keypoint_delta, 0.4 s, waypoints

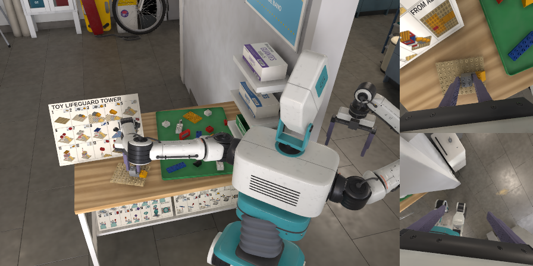R 598 943 1070, 0 100 0, 89 0 -46, 128. L -290 1202 1194, 0 100 0, 99 0 -14, 39. Base. Camera 1246, 1 64 77, 100 -2 0

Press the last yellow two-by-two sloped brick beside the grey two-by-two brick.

R500500500 L503467503500501499500501499 B500500500
